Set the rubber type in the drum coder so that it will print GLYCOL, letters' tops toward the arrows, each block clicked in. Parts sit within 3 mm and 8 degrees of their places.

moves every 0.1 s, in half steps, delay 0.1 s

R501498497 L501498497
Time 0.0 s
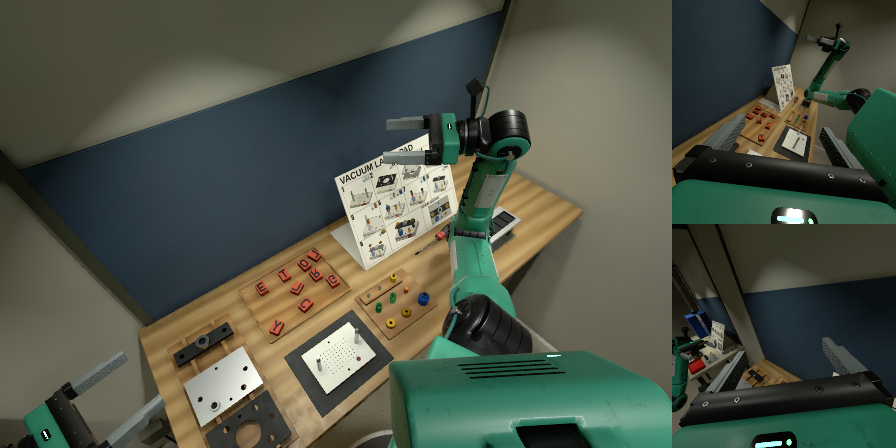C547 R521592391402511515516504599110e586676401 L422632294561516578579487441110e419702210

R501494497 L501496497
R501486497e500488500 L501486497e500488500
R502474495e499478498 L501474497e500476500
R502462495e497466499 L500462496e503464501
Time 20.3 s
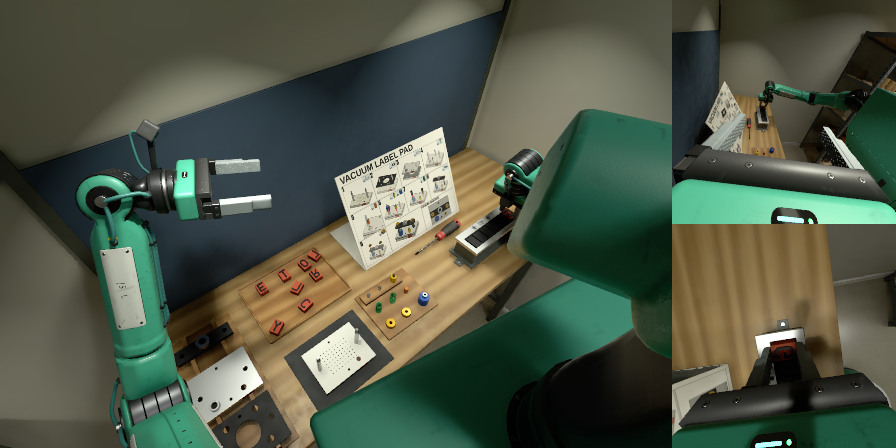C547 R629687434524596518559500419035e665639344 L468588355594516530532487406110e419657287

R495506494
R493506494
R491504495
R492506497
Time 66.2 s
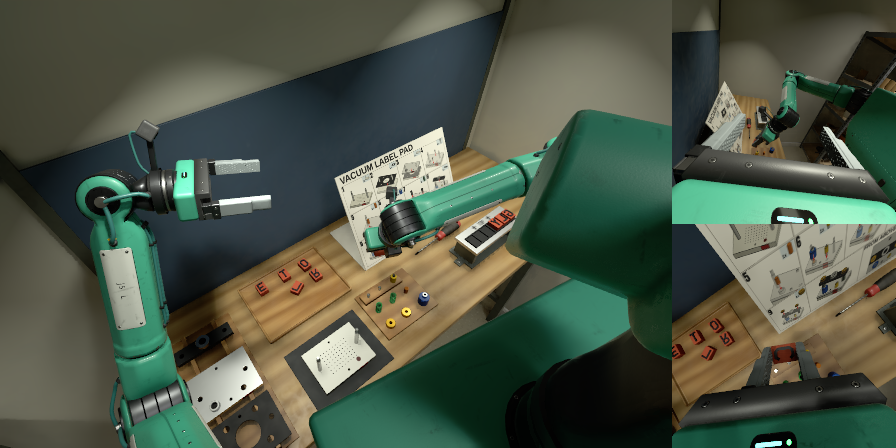C547 R527669390493589546599500515035e619606387 L468588355594516530532487406110e419657287

R621490544501548497500e588490466
R619492544502548499500e582488463
R621496544502548499500e582488458
R618498543499546498500e575490457
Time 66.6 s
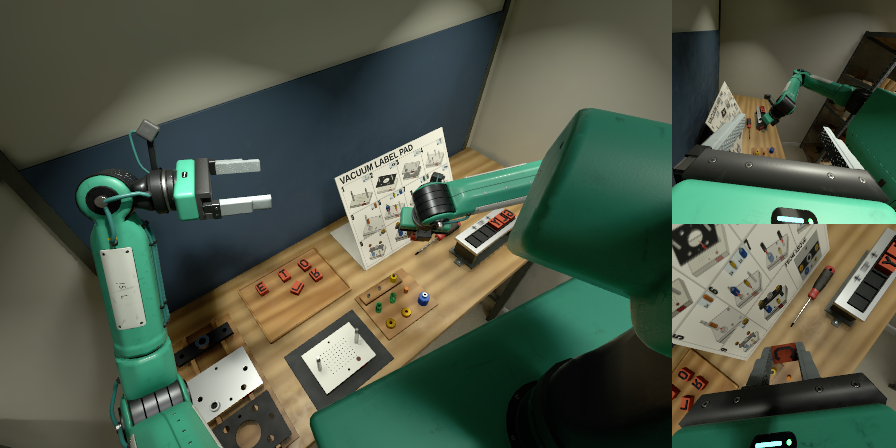C547 R553666399510589545598500479035e639604380 L468588355594516530532487406110e419657287

R616500542499546498500e564494457
R618504541502546499500e561496455
R618508543502546499500e559490455
R618514543501544497500
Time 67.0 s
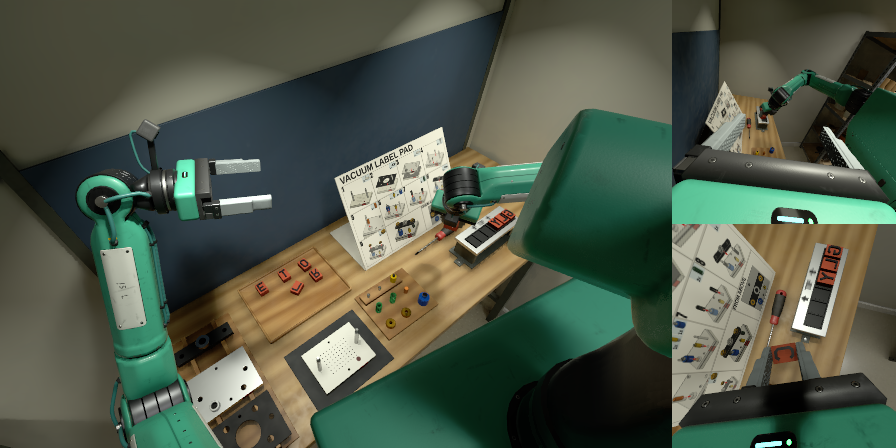C547 R578667408524589539585500448035e655602370 L468588355594516530532487406110e419657287

R613518541499542498500
R603526538500538500500
R589534532502530499500
R559536519502518499500
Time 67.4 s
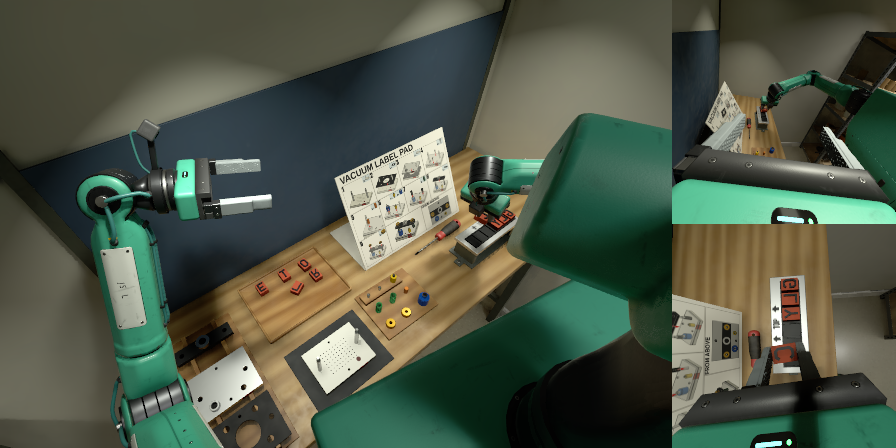C547 R602672418535589529565500424035e665601361 L468588355594516530532487406110e419657287

R530534508
R510524502
R501512497
R498502496
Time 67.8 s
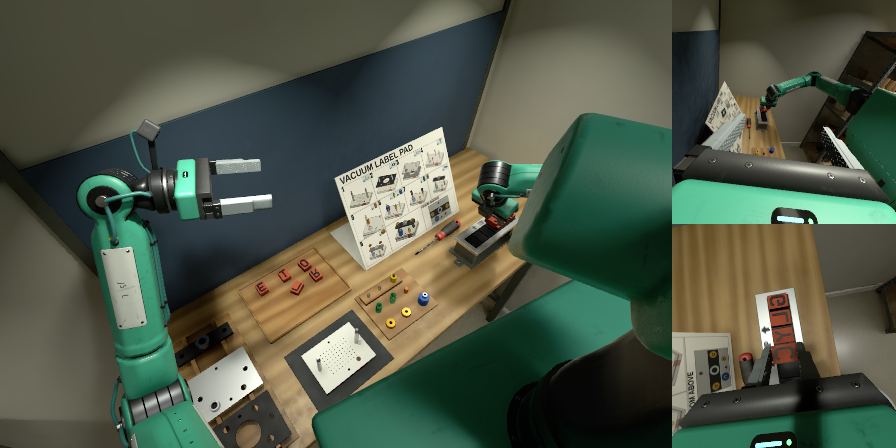C547 R611679421537589527559500419035e666603359 L468588355594516530532487406110e419657287

hold
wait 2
R498498496
R496498495
hold
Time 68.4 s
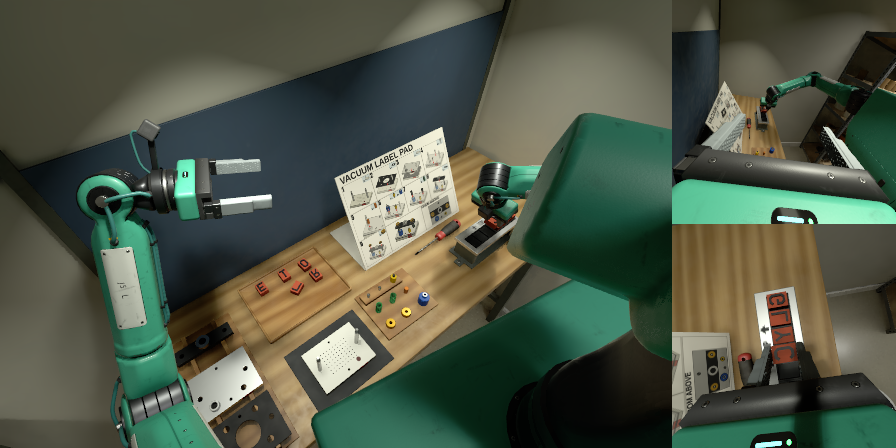C547 R611680421537589527559500419035e666603359 L468588355594516530532487406110e419657287

R496496495
R498496496
hold
hold
R499504498500502500500
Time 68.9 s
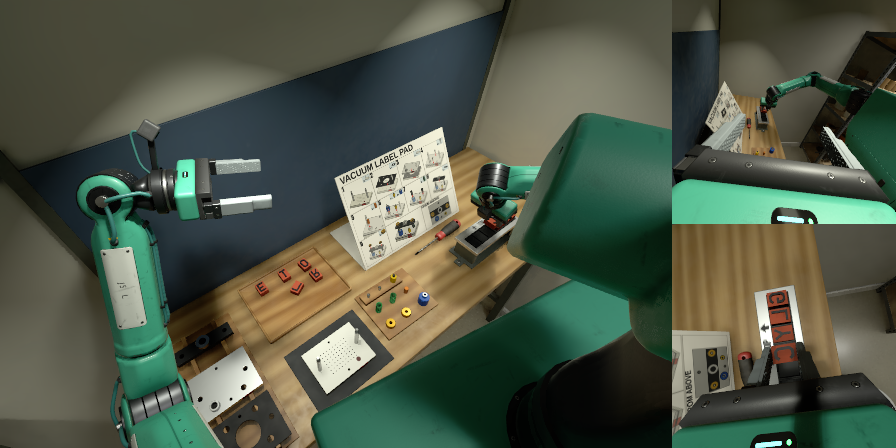C547 R611680420537589527559500419035e666603359 L468588355594516530532487406110e419657287

R499512498
R499520498
R500522496
R500518496
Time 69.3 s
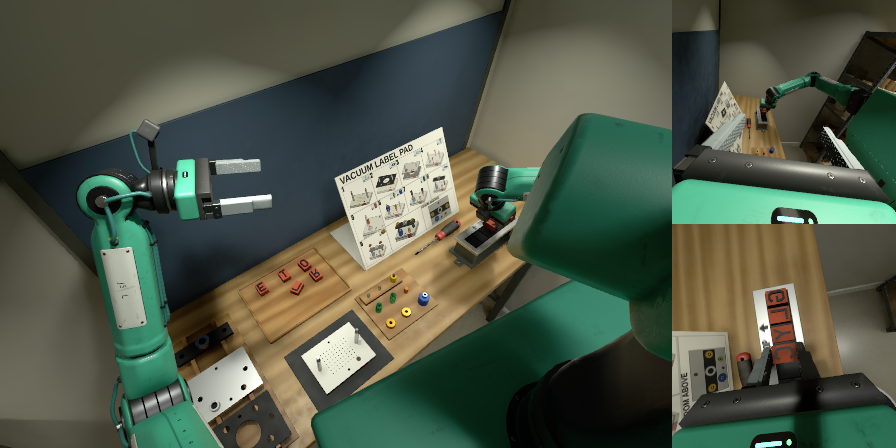C547 R611682421537589526558500419035e666604360 L468588355594516530532487406110e419657287

R499512498
R497510497e491500509
R497510497e491500509
R499510498e491502509
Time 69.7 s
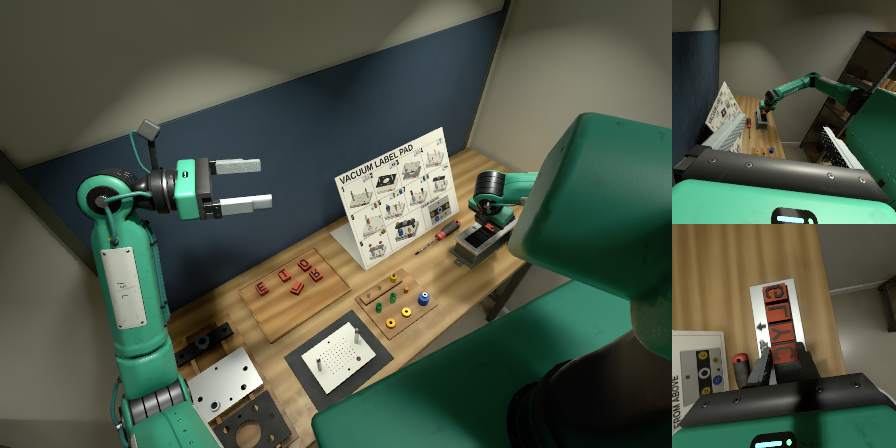C547 R611686421537589526558500419035e665604361 L468587355594516530532487406110e419657287

R501514497
R502510499
hold
hold
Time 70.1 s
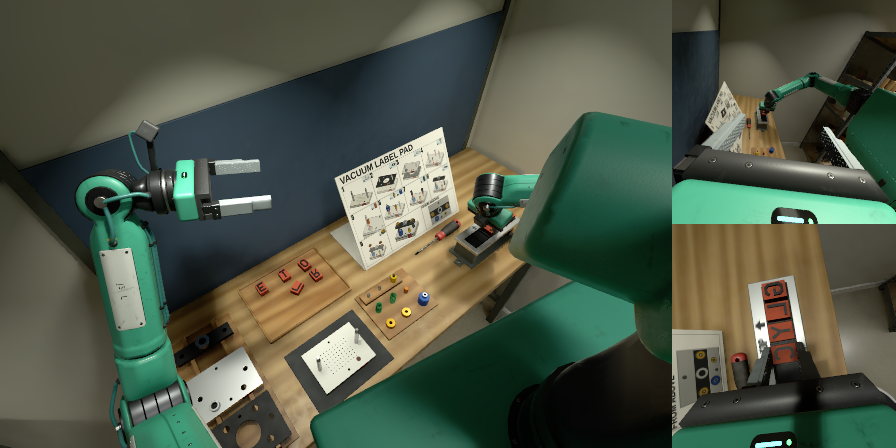C547 R610687420537589527558500419035e664604361 L468587355594516530532487406110e419657287

R502508499500500500515
R502506499
R502504499
R502500499
hold
R500490496
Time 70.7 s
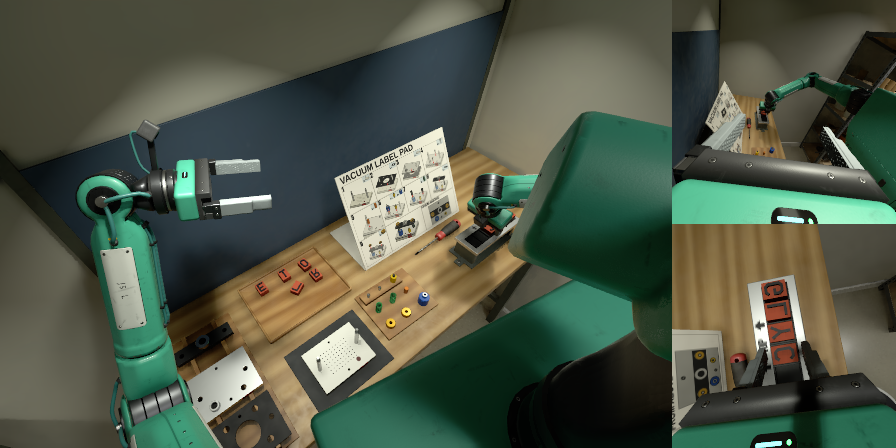C547 R611688421537589527558500419050e664605361 L468588355594516530532487406110e419657287

R500476496
R493460494
R466444483
R435434468
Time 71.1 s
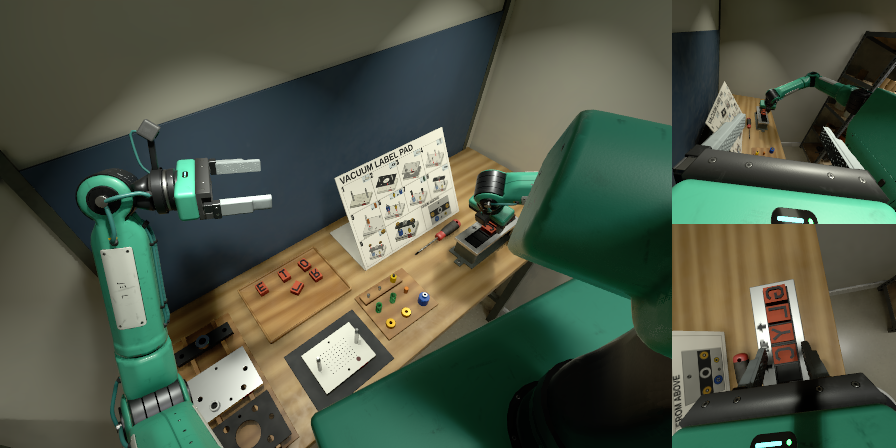C547 R610684420537589527558500419050e665604360 L468587355594516530532487406110e419657287

R407444455501498497500
R389460450e438502557
R379476448499498498500
R377482448500496500500
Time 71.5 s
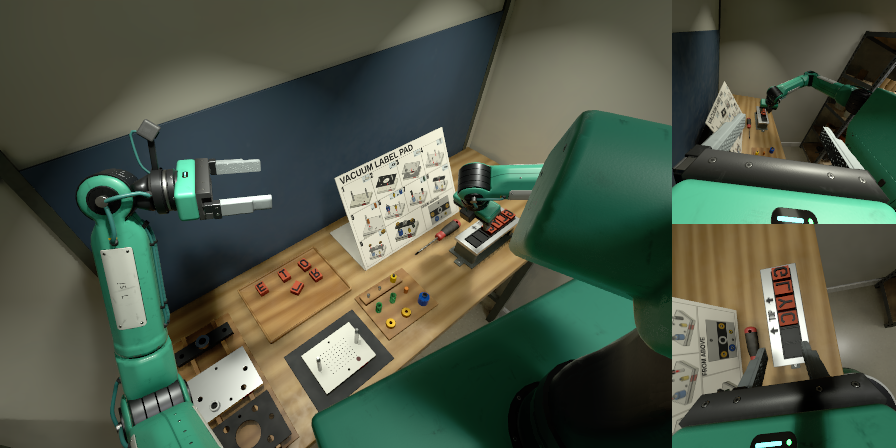C547 R589672411538588528559500419050e653604371 L468588355594516530532487406110e419657287

R376488451
R376490455500498500500
R374494461500498500500e380518555
R373496463500496500500e372516547
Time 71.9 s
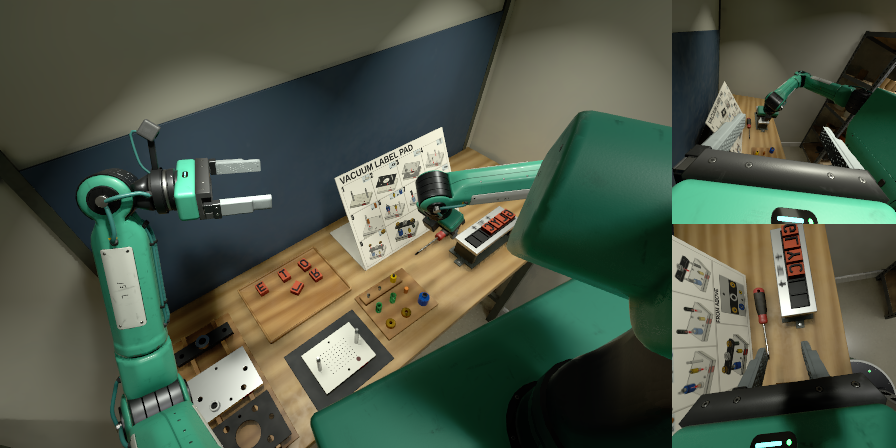C547 R566670403537588529561500421050e637607380 L468588355594516530532487406110e419657287

R371498469e366514539
R370504471500496500500e364494534
R369506478e357490524
R367508484502496499500e360502511
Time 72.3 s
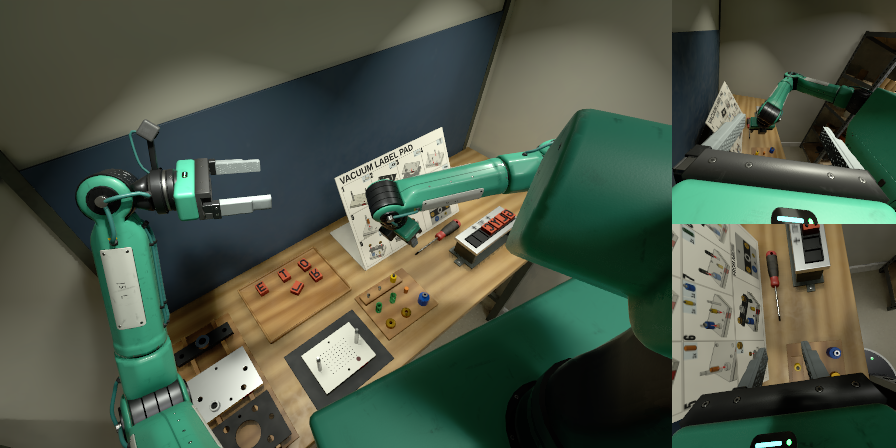C547 R538670396537588530563500422050e610609389 L468588355594516530532487406110e419657287

R367512488e366512500
R372516495501496502500
R374522503
R374526509501496502500
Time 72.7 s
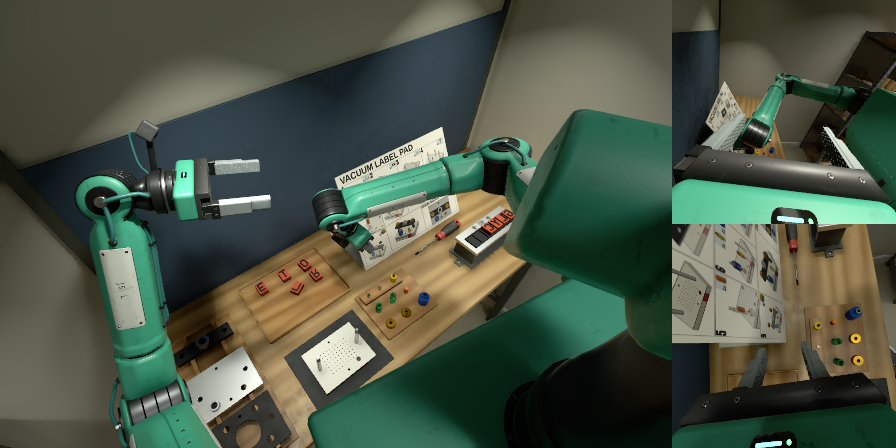C547 R510673394537588531564500423050e581610390 L468588355594516530532487406110e419657287

R378534516
R383542523501496502500
R399552529
R417560529
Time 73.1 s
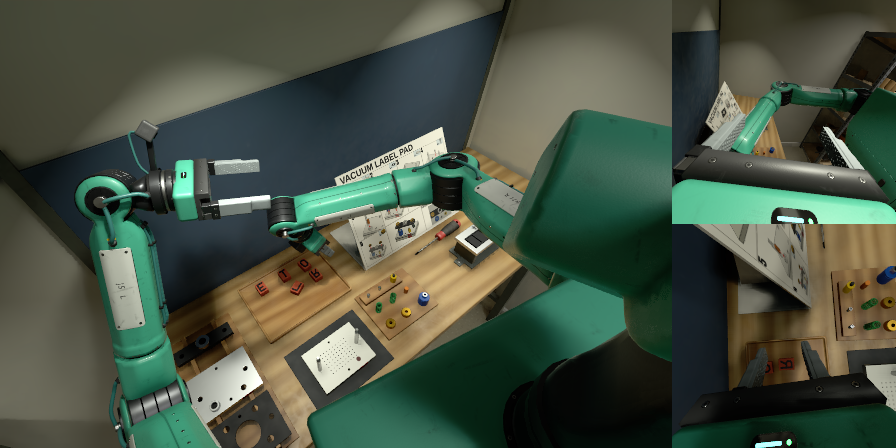C547 R483680397537588531566499425050e555614382 L468588355594516530532487406110e419657287

R449560523503498501500
R479552512
R499532507
R504518505
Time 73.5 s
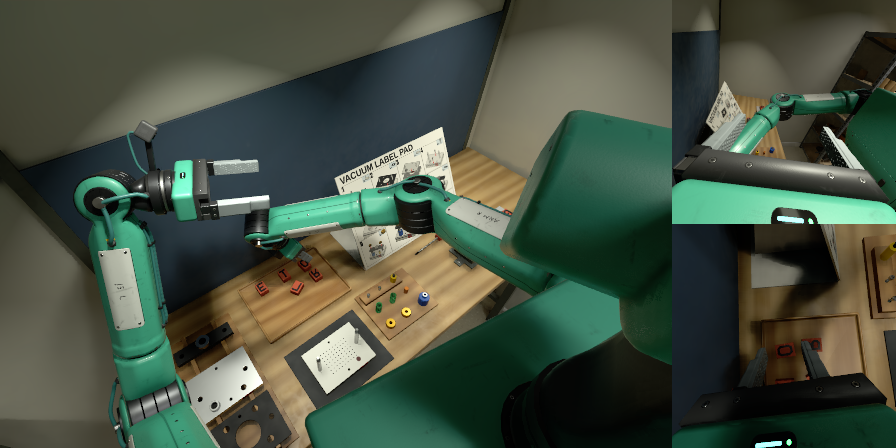C547 R470692401537587532566499425050e540620372 L467588355594516530532487406110e419657287

hold
hold
hold
hold
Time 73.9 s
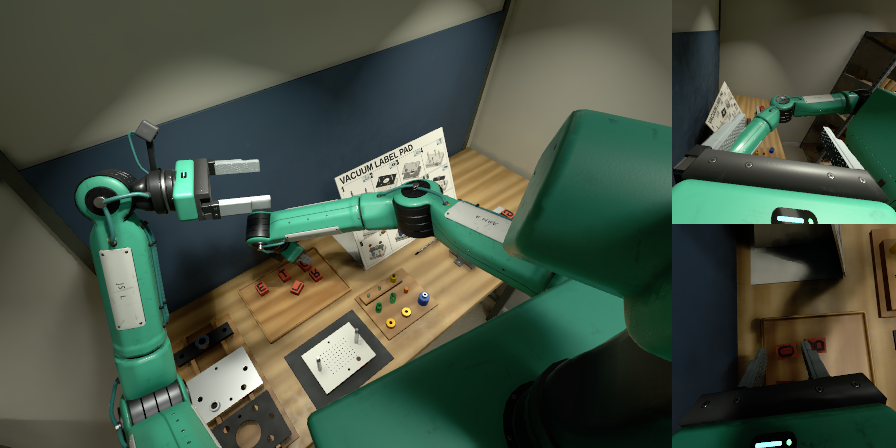C547 R470694402536587532567500425050e540622372 L468588355594516530532487406110e419657287

hold
R507498501
R509498500
R507498501
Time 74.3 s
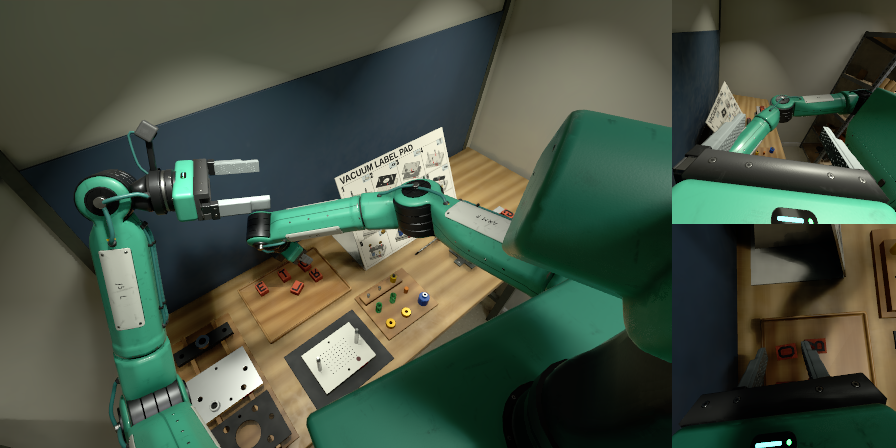C547 R471694402536587532567500425050e540622372 L468588355594516530532487406110e419657287

hold
hold
hold
R500512500500500500495
R498528501
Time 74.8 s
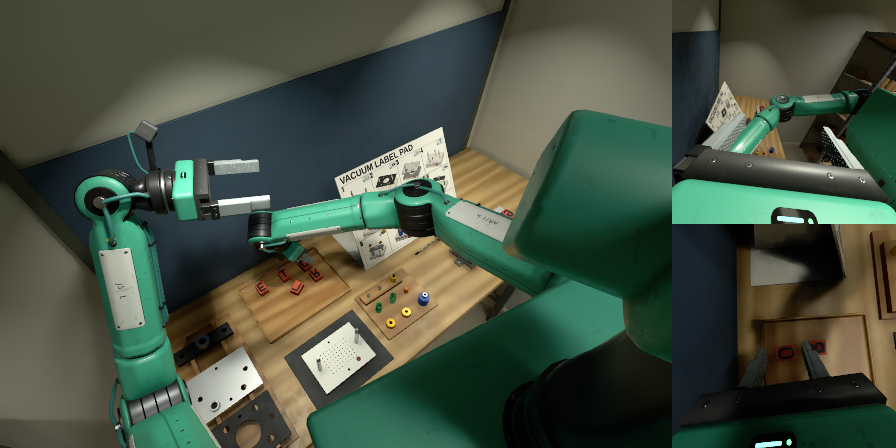C547 R471695402536587532567500425050e541622372 L468588355594516530532487406110e419657287

R500536500500498500500
R502532499
R502522499
R503512497
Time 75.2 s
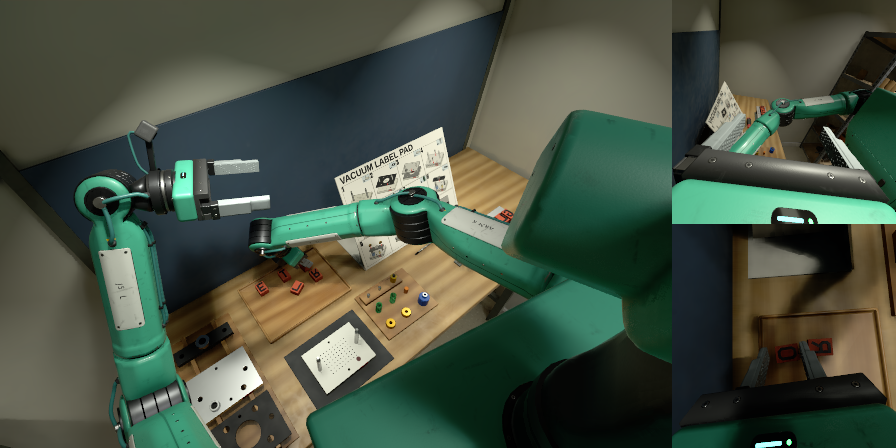C547 R470701403536587533567500426045e539625370 L468588355594516530532487406110e419657287

R504506498
hold
hold
R504496498500500500475
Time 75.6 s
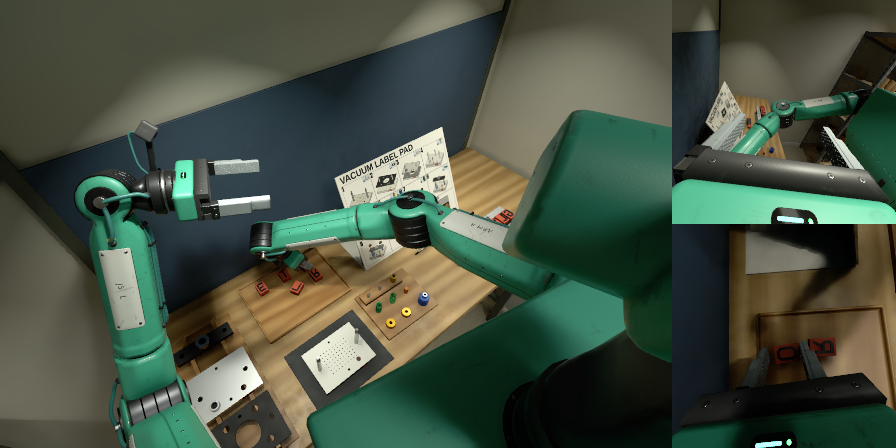C547 R470704403536587533567500426045e538626369 L468588355594516530532487406110e419657287

hold
hold
hold
hold
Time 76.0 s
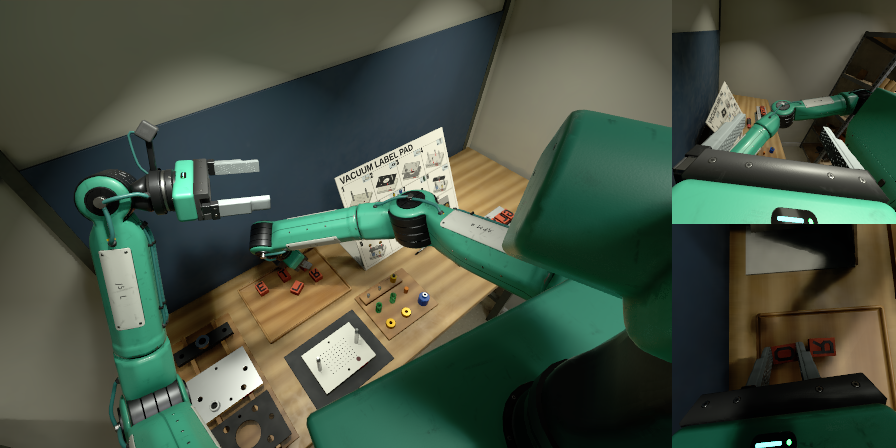C547 R470703403536587533567500426035e538626369 L468588355594516530532487406110e419657287

hold
R502476499
R505450498
R522424490
R543410483
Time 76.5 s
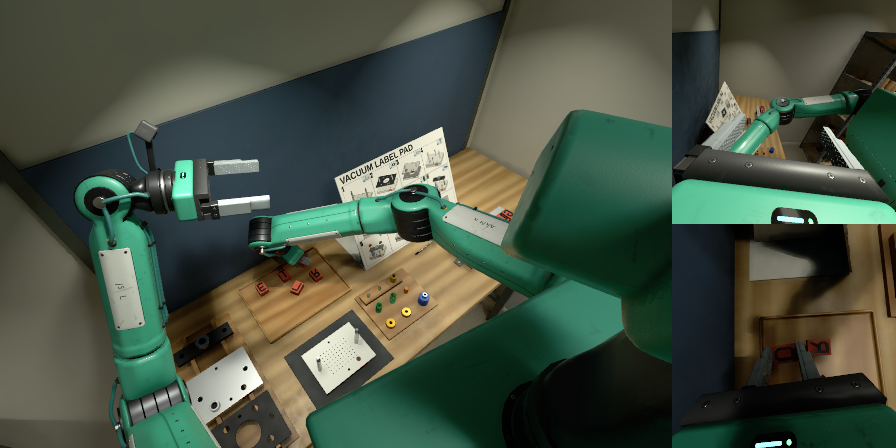C547 R471697402536587533567500426035e539624371 L468588355594516530532487406110e419657287

R571408476500502500500
R595420472
R613434477497504499500
R622444484497504499500
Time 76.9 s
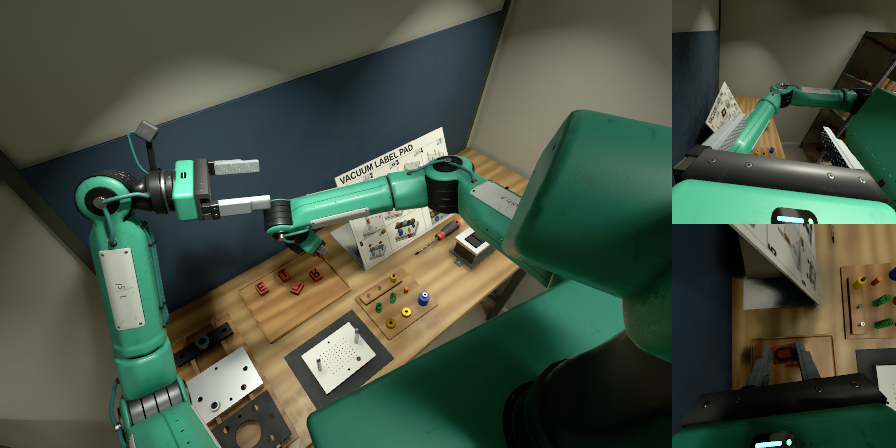C547 R486679397535587533567501426035e556615382 L468588355594516530532487406110e419657287

R626456491499504498500e612464534
R626464497499504498500e607444528
R630470504499504498500
R629474509499504498500
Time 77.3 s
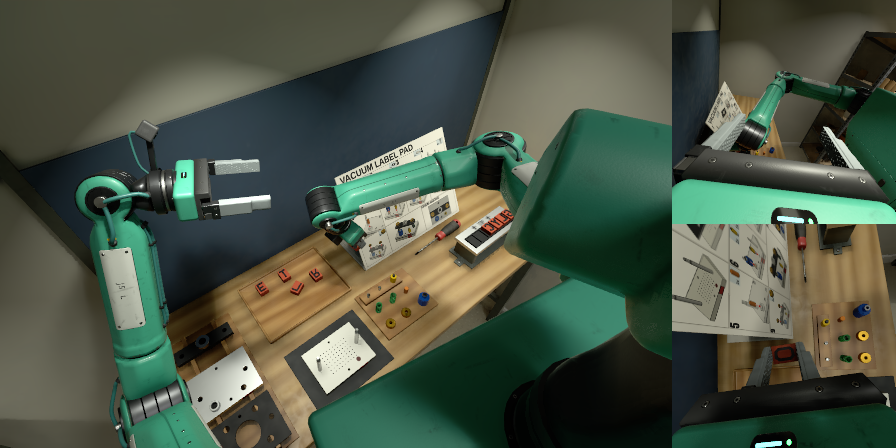C547 R512670396536588532565501424035e580606390 L468588355594516530532487406110e419657287

R630480515499506498500
R628484521
R627488523499504498500e622482484
R625492524e621482476
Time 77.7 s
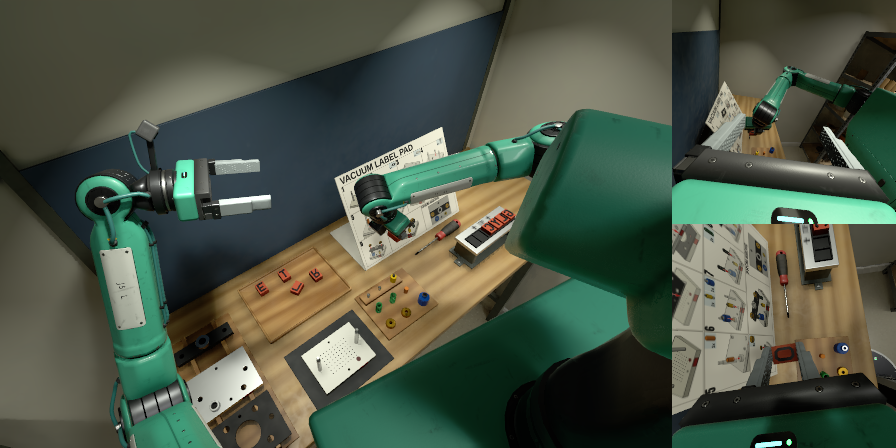C547 R539667400537587531563501422035e606601390 L468588355594516530532487406110e419657287

R625496528500504500500e617488466
R626498530500504500500e615490458
R624500531500504500500e610492452
R624506531e605496445
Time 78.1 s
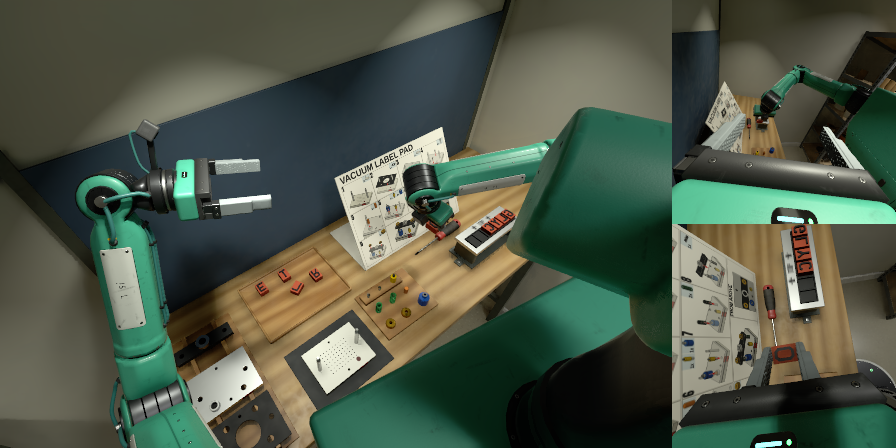C547 R566666407538588530561500421035e633598383 L468588355594516530532487406110e419657287

R622510532499504498500e595496443
R622516530
R613526525502502499500
R600534520502502499500
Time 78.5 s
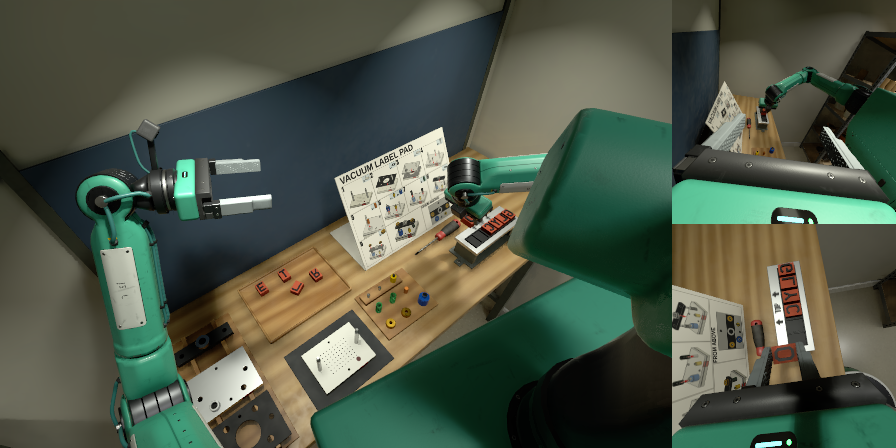C547 R592670414539588528559500420035e654597371 L468587355594516530532487406110e419657287

R568536513
R533536505
R509526500
R501514497
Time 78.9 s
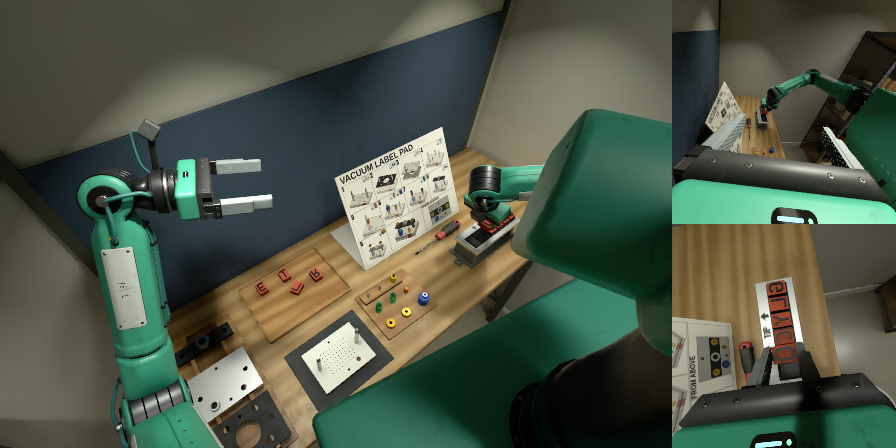C547 R605678416539588528559500419035e663599363 L468588355594516530532487406110e419657287

hold
hold
hold
hold
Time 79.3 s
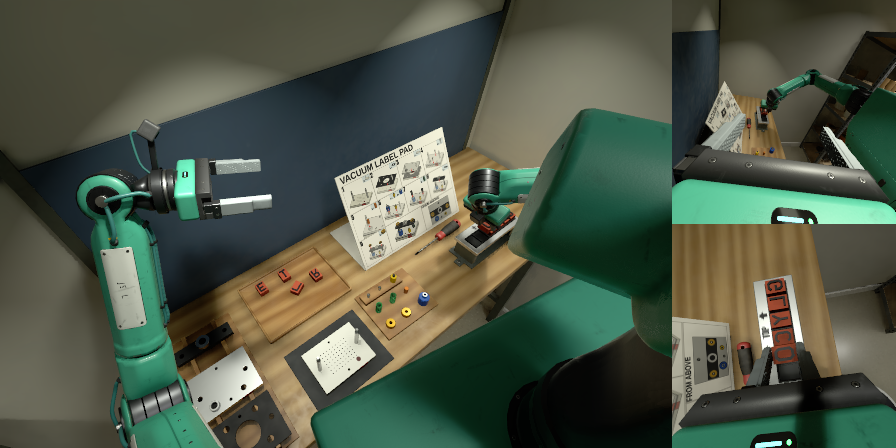C547 R605679416539587528559500419035e663600363 L468588355594516530532487406110e419657287

hold
hold
R498498496
R495498494
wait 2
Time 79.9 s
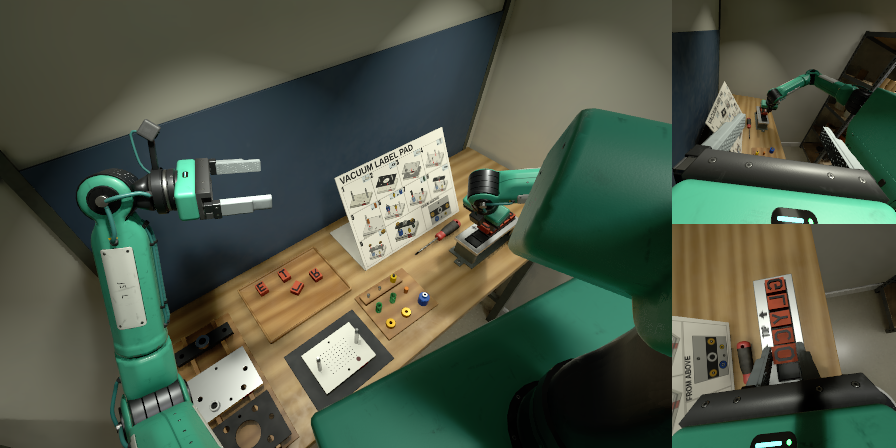C547 R604679416539587528559500419035e663600363 L468588355594516530532487406110e419657287

hold
R498506496
R496514495
R496520495
R498522496
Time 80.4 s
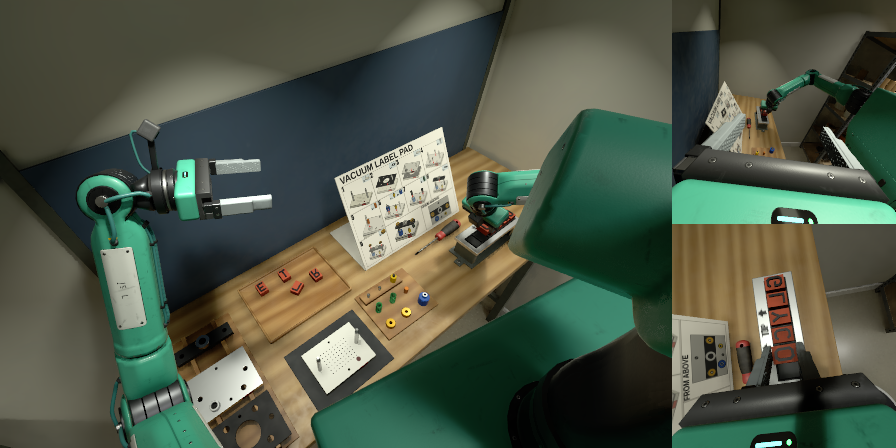C547 R604681416539587528559500419035e662600364 L468588355594516530532487406110e419657287

R500518496
R501514497
R499510498
R499510498
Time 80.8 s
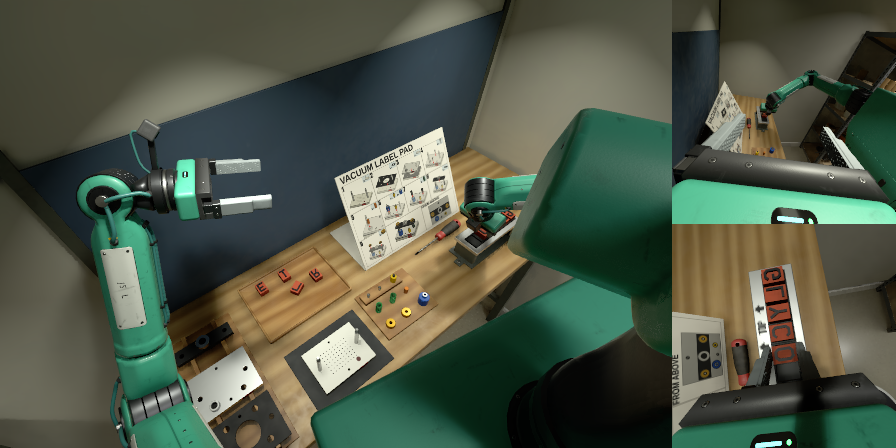C547 R604686416539587528559500419035e661602365 L468588355594516530532487406110e419657287

R499510498
R499512498
R498510496
hold
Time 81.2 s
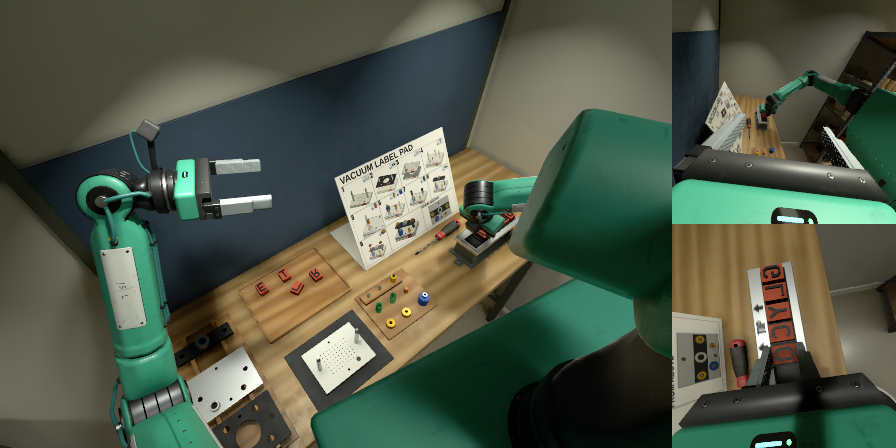C547 R604687416540587529559500419035e660602365 L468587355594516530532487406110e419657287

hold
R499508498499500503515
R499506498
R499504498
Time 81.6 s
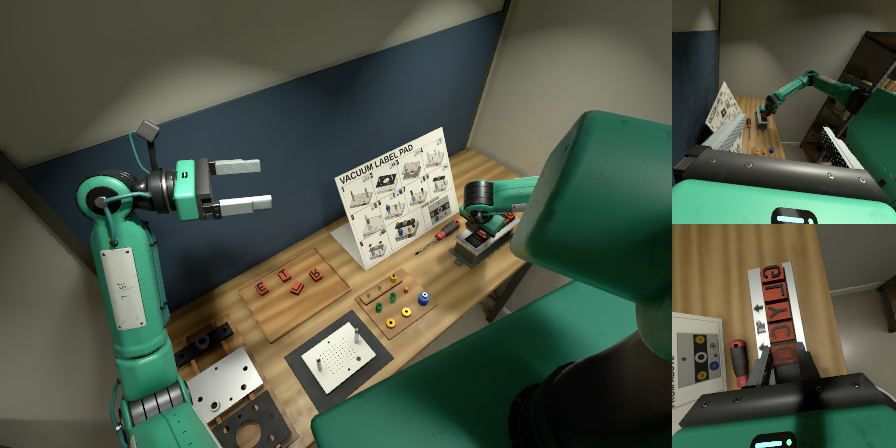C547 R604688416539587529559500419045e660603365 L468588355594516530532487406110e419657287

R500492500
hold
R500488496
R498478496
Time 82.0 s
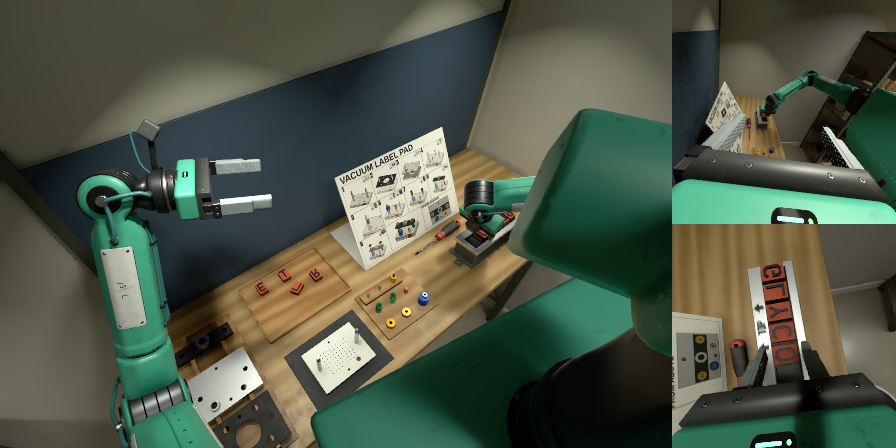C547 R604687416539588528559500419050e661603365 L468587355594516530532487406110e419657287

R491464495
R466448489500490500500
R436438481500478500500
R405446475500466500500e465486534
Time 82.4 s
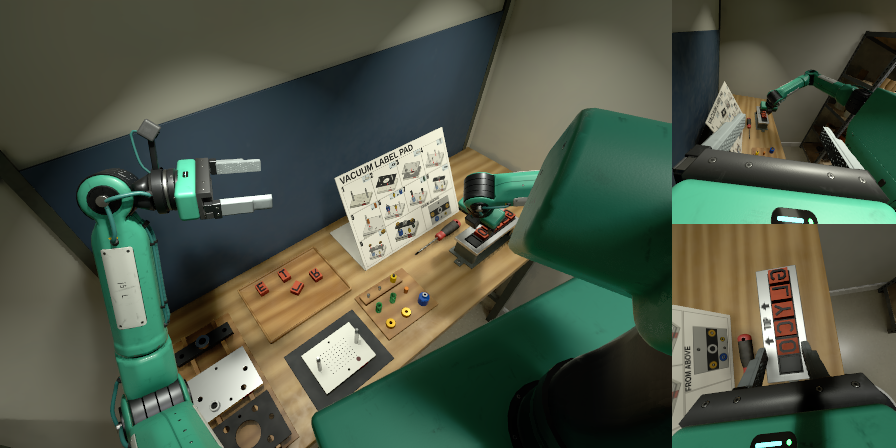C547 R599679415537588530563500422050e661601365 L468588355594516530532487406110e419657287

R385462469499454498500e448488546
R373474468499446498500
R372482466500444500500
R374488465501444502500
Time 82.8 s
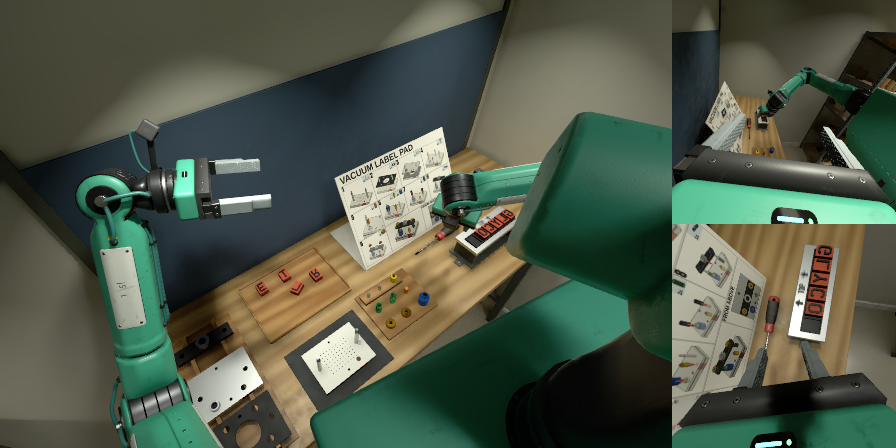C547 R575672409526587541585499448050e651599373 L468588355594516530532487406110e419657287

R375490467501444502500e423500544
R372494466498442501500e421494543
R372498466498442501500e421498538
R370500467500442500500e417502536
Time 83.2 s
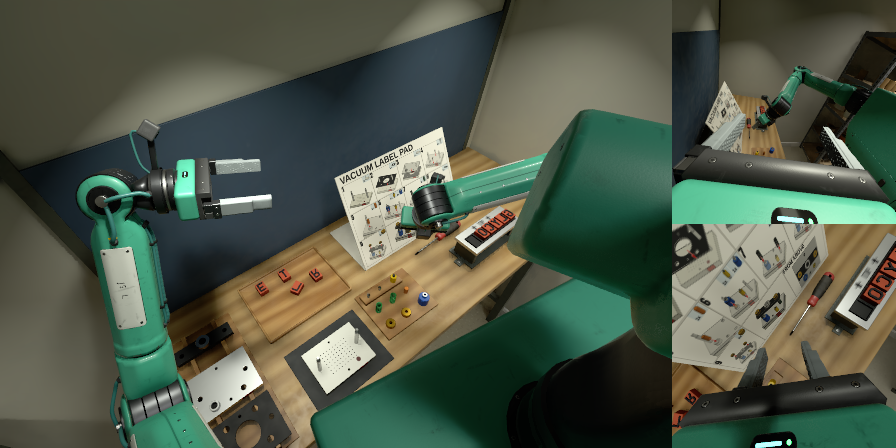C547 R548670402507588547599499488050e636599382 L468587355594516530532487406110e419657287

R372504466501442502500e415504530
R375506467499442503500e417502525
R378508468498442501500
R378510468500442500500
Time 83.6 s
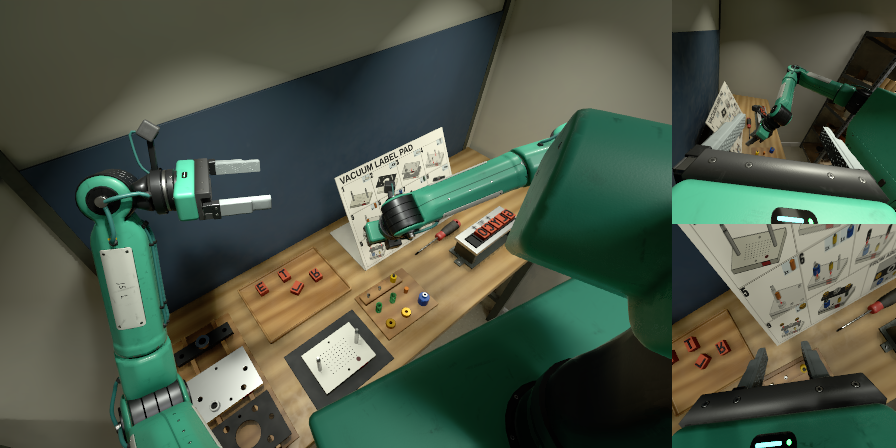C547 R521671396487588546595499530050e618599388 L468588355594516530532487406110e419657287

R375514467501442502500e411510512
R375520467499444503500e409508509
R377526466499444503500e409510504
R379534467498446501500
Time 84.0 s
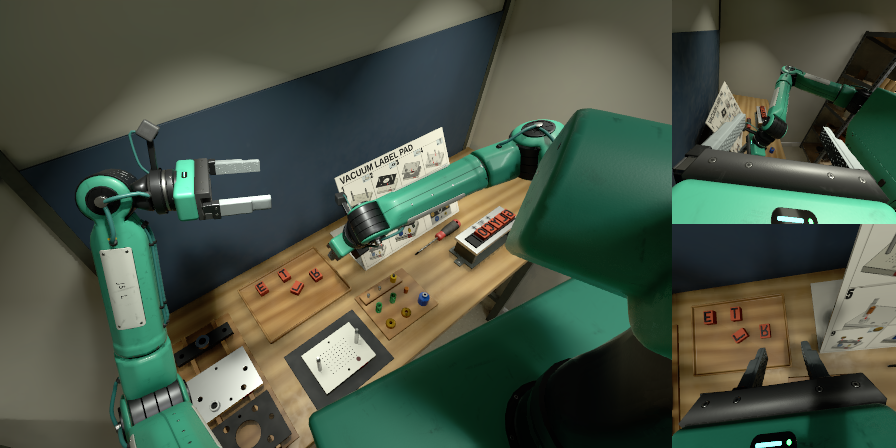C547 R494675389470588536575498566050e599601391 L468588355594516530532487406110e419657287

R385540469498450501500
R395554473499456503500
R416562479501466502500e423538485
R450560488501482502500e448534487
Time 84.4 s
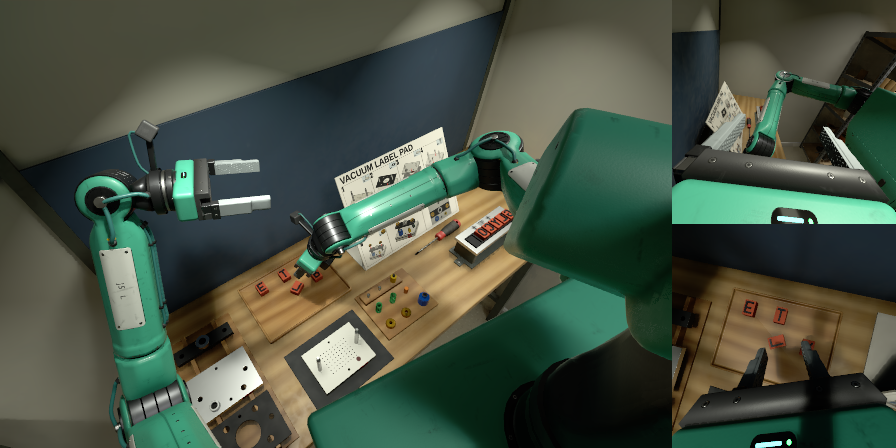C547 R470686383460589523547498588050e580606390 L468588355594516530532487406110e419657287

R480548494
R497532499
R504516500
hold
